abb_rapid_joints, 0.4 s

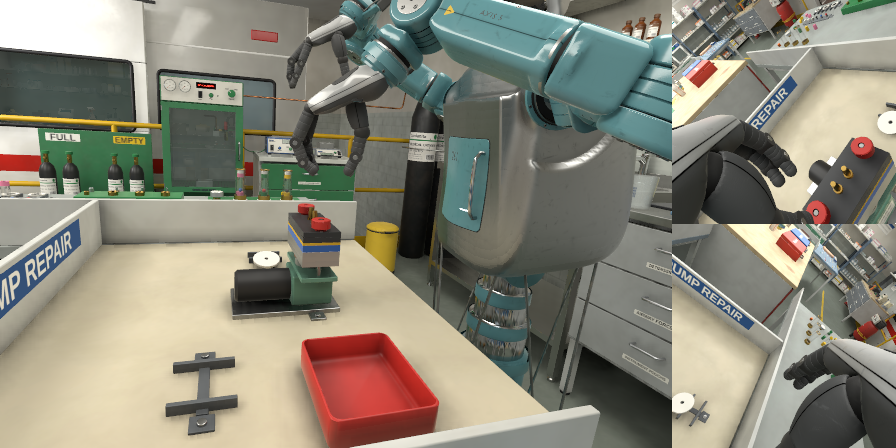R joints 128 21 -83 106 -96 96 -96, 464 -33 369, 0 0 -100, 100 0 0, 96, tips 15 -12 123, 21 106 124, 4 106 125. L joints 72 69 -45 128 71 -81 45, 469 270 229, -1 -8 -100, -99 16 0, 35, tips 15 -22 124, 24 -72 125, 6 -73 125. Torso joints 265. Base. Camera 535 834 284, -13 -96 -24, -99 12 6
T_ROB_R: MoveAbsJ [128.4,20.7,-82.8,105.7,-96.0,96.3,-95.7], vmax, fine, tool0;
T_ROB_R: g_MoveTo 96.0;
T_ROB_R: Set_thumb [15.0,-12.0,123.1];
T_ROB_R: Set_index [21.2,105.6,124.3];
T_ROB_R: Set_middle [4.0,106.3,125.3];
T_ROB_L: MoveAbsJ [71.9,69.2,-45.4,127.6,70.7,-81.2,45.5], vmax, fine, tool0;
T_ROB_L: g_MoveTo 35.3;
T_ROB_L: Set_thumb [15.2,-22.0,124.0];
T_ROB_L: Set_index [23.6,-72.2,125.2];
T_ROB_L: Set_middle [6.1,-72.5,124.8];
Set_torso [264.8];
Set_base [0.0,0.0,0.0];

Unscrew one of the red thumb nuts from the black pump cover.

T_ROB_R: MoveAbsJ [128.5,20.7,-82.7,105.8,-95.9,96.3,-95.7], vmax, fine, tool0;
T_ROB_L: MoveAbsJ [84.3,70.0,-60.6,127.6,68.6,-79.2,49.4], vmax, fine, tool0;
T_ROB_L: Set_thumb [15.4,-21.7,124.1];
T_ROB_L: Set_index [23.5,-72.4,125.2];
T_ROB_L: Set_middle [6.1,-72.7,124.9];
